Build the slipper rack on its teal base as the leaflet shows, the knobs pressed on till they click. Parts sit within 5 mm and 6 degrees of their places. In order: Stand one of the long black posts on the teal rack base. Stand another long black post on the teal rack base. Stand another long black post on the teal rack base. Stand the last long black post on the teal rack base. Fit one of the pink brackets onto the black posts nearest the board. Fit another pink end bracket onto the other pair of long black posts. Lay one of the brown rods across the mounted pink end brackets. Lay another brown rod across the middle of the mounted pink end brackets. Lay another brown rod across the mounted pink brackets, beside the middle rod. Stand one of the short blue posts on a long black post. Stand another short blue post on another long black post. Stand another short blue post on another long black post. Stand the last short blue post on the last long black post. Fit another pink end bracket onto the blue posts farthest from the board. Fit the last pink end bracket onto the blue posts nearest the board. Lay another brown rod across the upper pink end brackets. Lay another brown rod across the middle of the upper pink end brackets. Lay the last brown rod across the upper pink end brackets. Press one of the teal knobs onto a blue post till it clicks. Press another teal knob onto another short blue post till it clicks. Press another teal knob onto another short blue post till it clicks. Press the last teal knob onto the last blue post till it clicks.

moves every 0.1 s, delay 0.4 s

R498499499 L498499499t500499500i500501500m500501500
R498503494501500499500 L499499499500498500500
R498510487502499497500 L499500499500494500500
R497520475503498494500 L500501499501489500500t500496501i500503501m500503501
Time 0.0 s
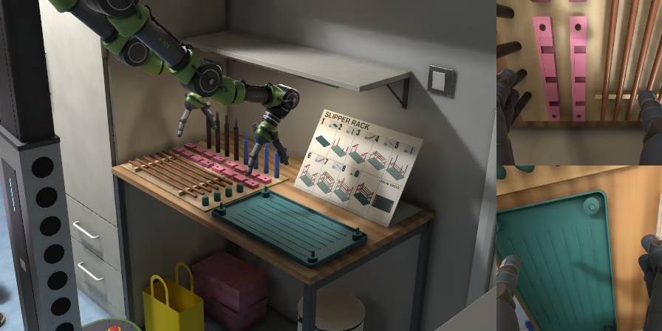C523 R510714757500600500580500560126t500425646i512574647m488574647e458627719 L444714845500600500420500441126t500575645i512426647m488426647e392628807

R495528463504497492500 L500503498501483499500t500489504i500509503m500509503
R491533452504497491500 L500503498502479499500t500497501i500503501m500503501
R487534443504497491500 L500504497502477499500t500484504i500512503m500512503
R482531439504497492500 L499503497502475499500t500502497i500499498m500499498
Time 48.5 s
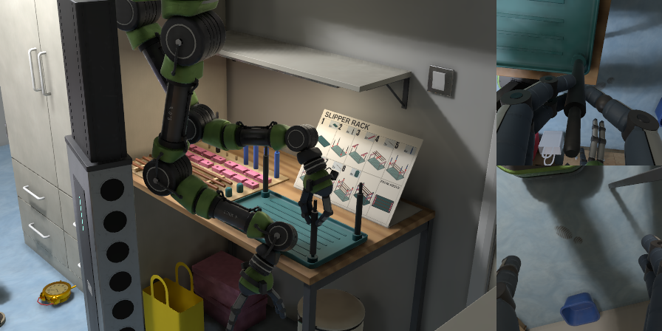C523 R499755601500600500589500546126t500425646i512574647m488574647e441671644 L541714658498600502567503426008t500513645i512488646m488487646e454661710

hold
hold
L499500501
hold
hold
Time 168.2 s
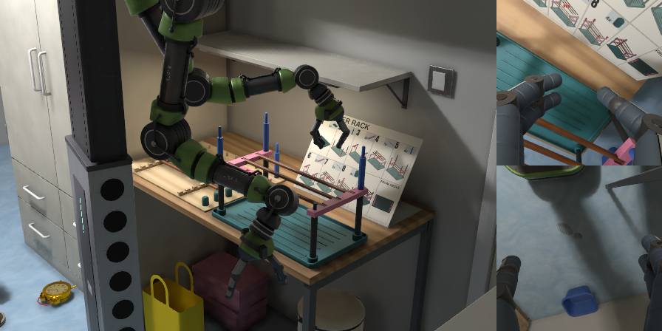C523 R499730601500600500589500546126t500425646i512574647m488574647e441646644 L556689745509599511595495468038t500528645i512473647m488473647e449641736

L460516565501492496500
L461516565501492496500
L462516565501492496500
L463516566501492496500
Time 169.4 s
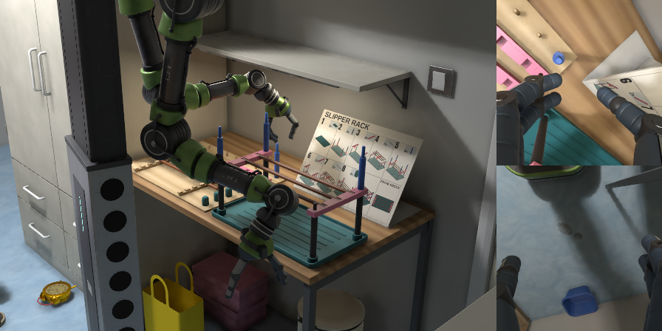C523 R499730601500600500589500546126t500425646i512574647m488574647e441646644 L523705803518597515598483491038t500528645i512473647m488473647e427647744

L499500500500500500500
hold
hold
L499505500498500503500t500499500i500501500m500501500
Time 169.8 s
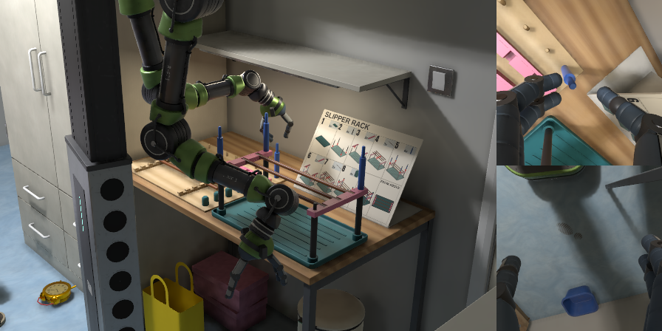C523 R499730601500600500589500546126t500425646i512574647m488574647e441646644 L521706808519597516598482493038t500528645i512473647m488473647e426647745

L500511501496500505500t500499500
L500520501493500508500t500496499i500504499m500504499
L501525501491500510500t500497500i500502500m500503500
L500528500490500511500t500496499i500504499m500504499
L500528500491500511500t500498500i500502500m500502500
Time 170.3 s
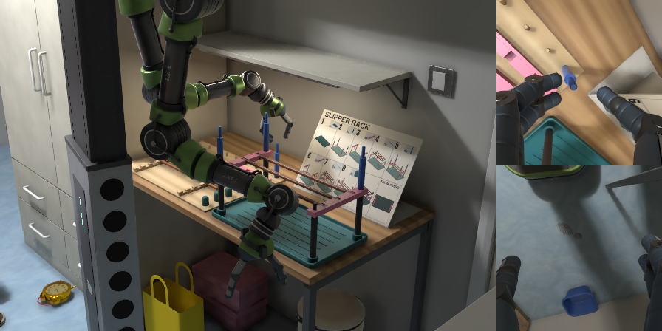C523 R499730601500600500589500546126t500425646i512574647m488574647e441646644 L520708808517598515599484494037t500528645i512474647m488474647e428646746

L500528499492500509500t500498500i500502500m500502500
L500528499494500506500t500493498i500505499m500505499
L500526499t500497501i500504501m500504501
L499522499499500502500t500497501i500504501m500504501
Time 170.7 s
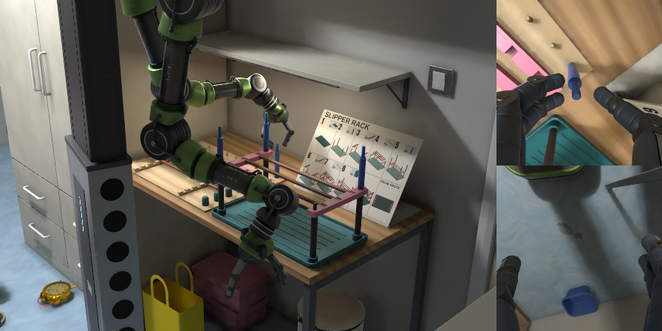C523 R499730601500600500589500546126t500425646i512574647m488574647e441646644 L521716808506600505600494495030t500524645i512477646m488477646e435644752

L498515499t500498502i500503501m500503501
Lt500496500i500505500m500505500
Lt500495500i500506500m500506500
L499500500t500494500i500506500m500506500
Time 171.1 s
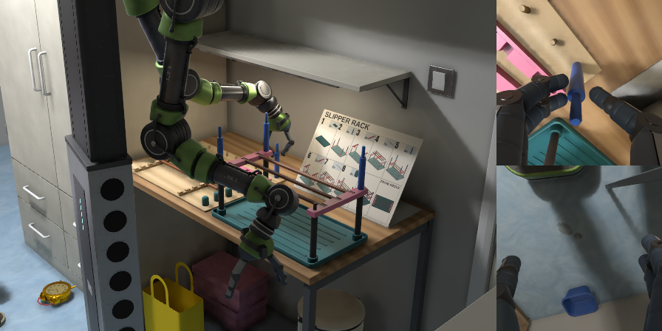C523 R499730601500600500589500546126t500425646i512574647m488574647e441646644 L521725808500600500600500495022t500520645i512481647m488481647e440641756

Lt500495500i500506500m500506500
Lt500500499i500503500m500501500
Lt500494497i500505497m500506497
Lt500487494i500509495m500510495
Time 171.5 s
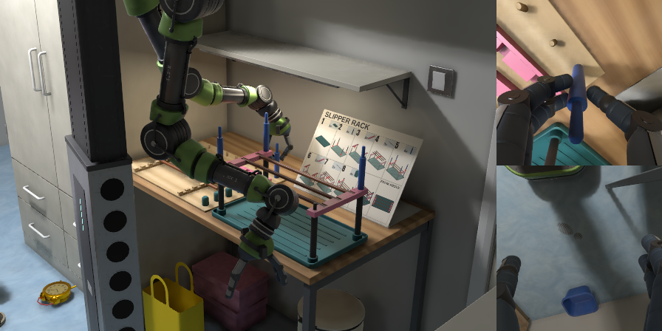C523 R499730601500600500589500546126t500425646i512574647m488574647e441646644 L521727808500600500600500495012t500515646i512486647m488486647e441641757

Lt500482492i500512494m500513494
Lt500484493
L500499499i500511496
L501499498
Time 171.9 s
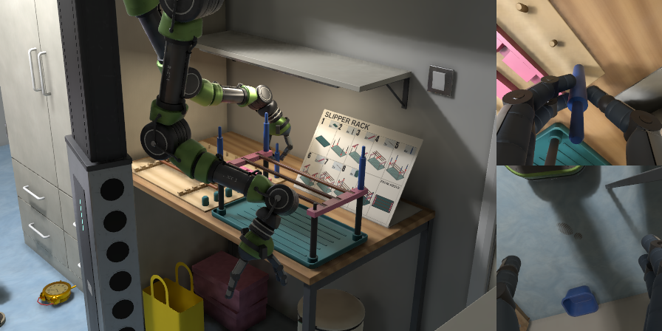C523 R499730601500600500589500546126t500425646i512574647m488574647e441646644 L520727808500600500600500495009t500515645i512489646m488488647e441641757

hold
hold
hold
hold
L499490499
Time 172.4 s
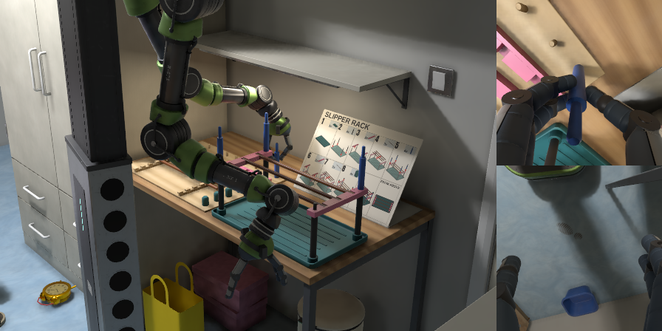C523 R499730601500600500589500546126t500425646i512574647m488574647e441646644 L521727808500600500600500495008t500513645i512489646m488488646e441641757

L500481497499500499500
L502475491500501498500
L505474481500503498500
L508472468502505497500
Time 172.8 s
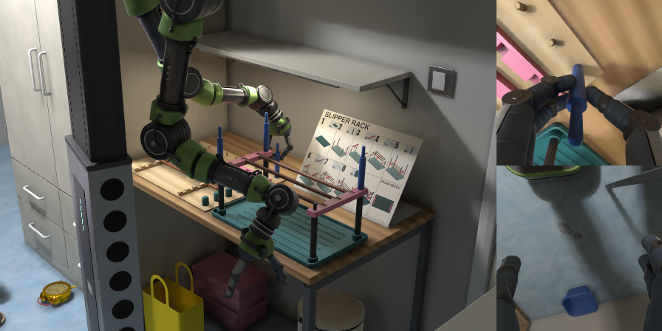C523 R499730601500600500589500546126t500425646i512574647m488574647e441646644 L521726807500600500600500495008t500513645i512489646m488488646e441641757

L511470455502507497500
L514466446503508497500
L515464440503510497500
L516463437502510498500
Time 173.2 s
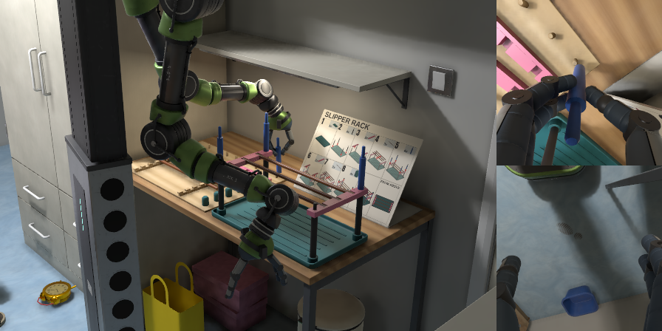C523 R499730601500600500589500546126t500425646i512574647m488574647e441646644 L522719803501600500600499492008t500513645i512489646m488488646e437643753

L516463436502510499500
L516463436501510499500
L515463436501510499500
L514464435501511500500
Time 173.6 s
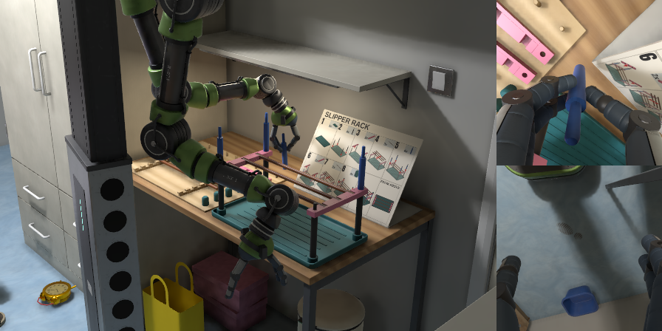C523 R499730601500600500589500546126t500425646i512574647m488574647e441646644 L527708786505600503598496483008t500513645i512489646m488488646e432646744

L513465434501511501500
L512466433501511501500
L511468432500511501500
L509470431500511501500
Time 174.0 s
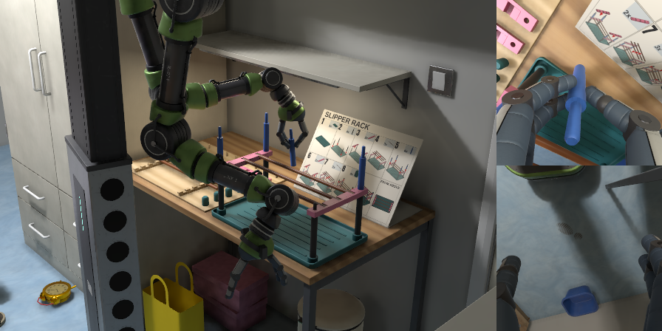C523 R499730601500600500589500546126t500425646i512574647m488574647e441646644 L533697766506600505596496472008t500513645i512489646m488488646e431646739

L508473430500511501500
L507475429500511501500
L505477428499511501500
L504479427499511501500
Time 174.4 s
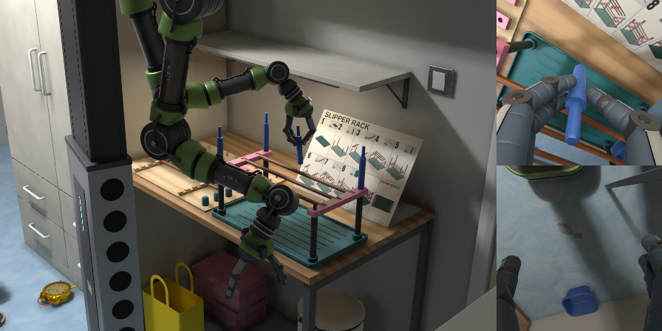C523 R499730601500600500589500546126t500425646i512574647m488574647e441646644 L537687745505600505592497461008t500513645i512489646m488488646e433646736

L502482427498511501500
L501484426498511501500
L499487426498511502500
L498490425498511502500
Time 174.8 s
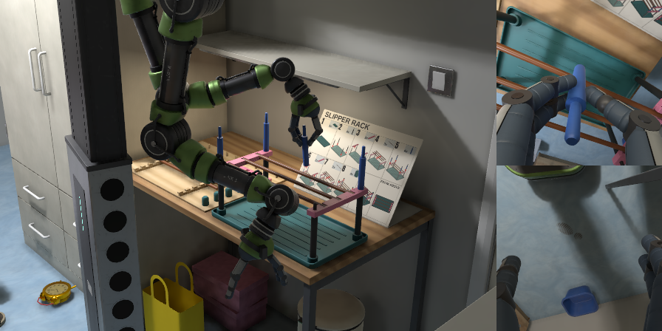C523 R499730601500600500589500546126t500425646i512574647m488574647e441646644 L539680723505600505587498450008t500513645i512489646m488488646e437645732

L497491425498511502500
L496494425498512502500
L495495426498511502500
L494497430498510502500
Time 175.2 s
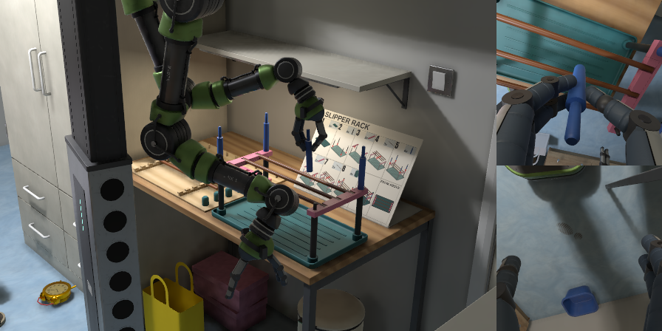C523 R499730601500600500589500546126t500425646i512574647m488574647e441646644 L540676700503600503580499440008t500513645i512489646m488488646e442643726

L494499437498509502500
L494500450498507501500
L495500464498506501500
L496500479
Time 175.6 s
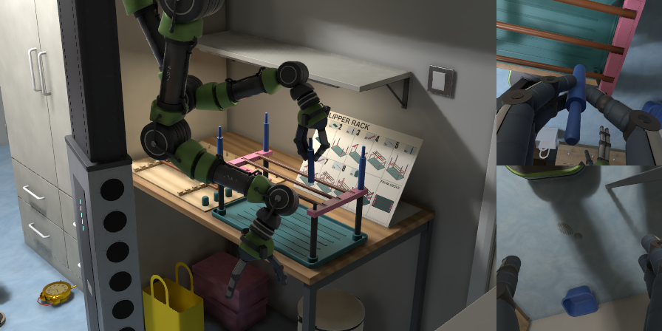C523 R499730601500600500589500546126t500425646i512574647m488574647e441646644 L539674677501600501573500431008t500513645i512489646m488488646e448640718

hold
L498499496
hold
hold
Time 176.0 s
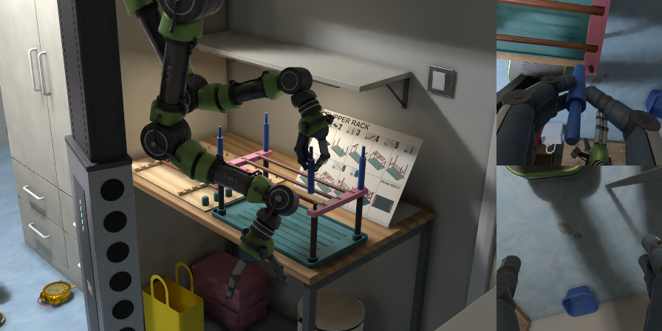C523 R500730601500600500589500546126t500425646i512574647m488574647e441646644 L538674663500600500568500426008t500513645i512489646m488488646e450638713

hold
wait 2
L498499502
hold
hold
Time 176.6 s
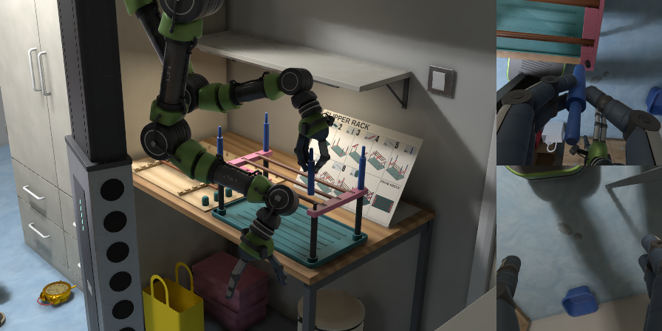C523 R499730601500600500589500546126t500425646i512574647m488574647e441646644 L538674662500600499567500426008t500513645i512489646m488488646e451638713

L498500501
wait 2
L504503494502500501500
L509507489503500502500
L510510487504500502500
L508513490
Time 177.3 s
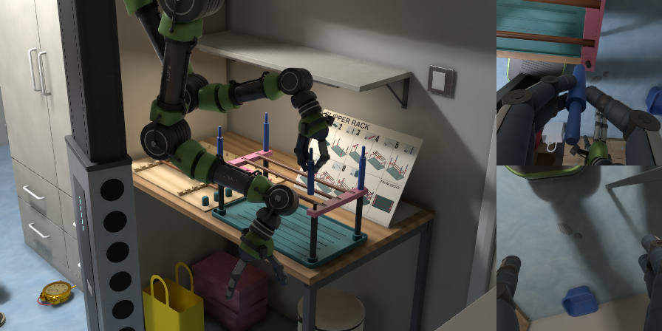C523 R499730601500600500589500546126t500425646i512574647m488574647e441646644 L538674662500600499567500426008t500513645i512489646m488488646e450638713

L503515495
L501516498
L499517500
L498517501
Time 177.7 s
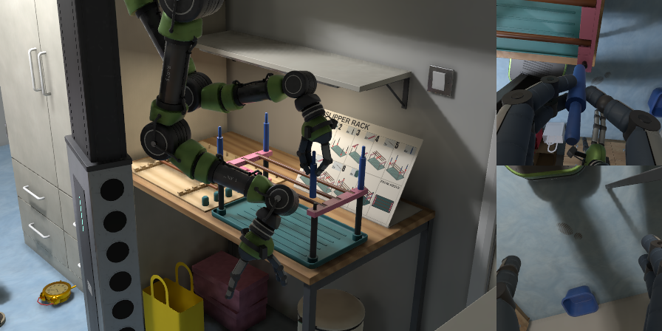C523 R500730601500600500589500546126t500425646i512574647m488574647e441646644 L540677659497600502567503426008t500513645i512489646m488488646e454635710

L498513501t500486494m500514494
hold
hold
hold
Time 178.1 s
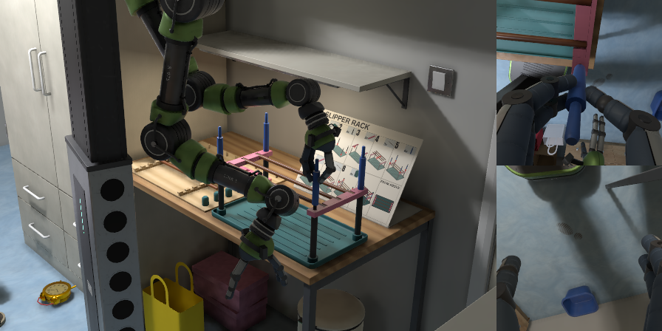C523 R499730601500600500589500546126t500425646i512574647m488574647e441646644 L541682658497600503567504426008t500513645i512489646m488488646e455635710

hold
Lt500490496i500509497m500510496
Lt500496499i500503499m500504499
Lt500501500i500499500m500499500
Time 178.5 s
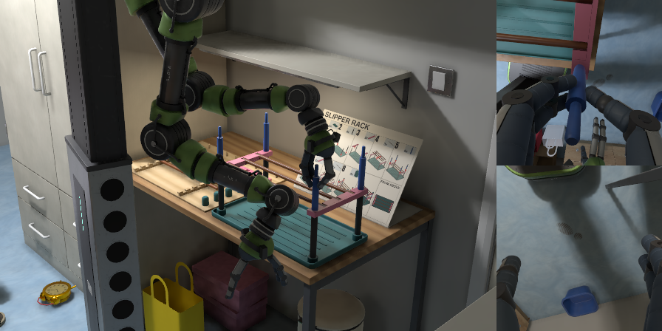C523 R499730601500600500589500546126t500425646i512574647m488574647e441646644 L541685658497600503567504426008t500513645i512489646m488488646e454635710

L499499500t500502500i500498500m500498500
Lt500503500i500497500m500497500
Lt500504500i500496500m500496500
Lt500508500i500490500m500491500
Lt500506500i500492500m500493500
hold
Li500498500m500499500
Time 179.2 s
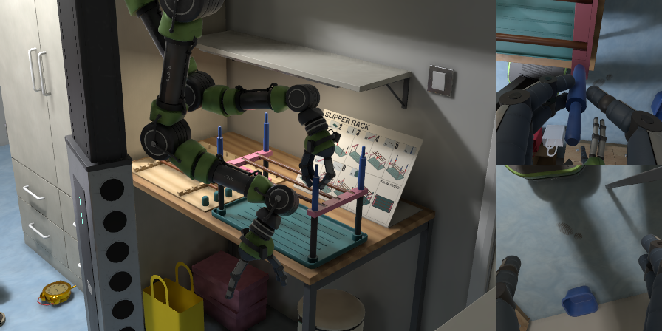C523 R499730601500600500589500546126t500425646i512574647m488574647e441646644 L541685658497600503567504426015t500517645i512486647m488484647e454635710

hold
hold
L499488500t500502501i500498500m500498500
L499476500t500504501i500496500m500496500
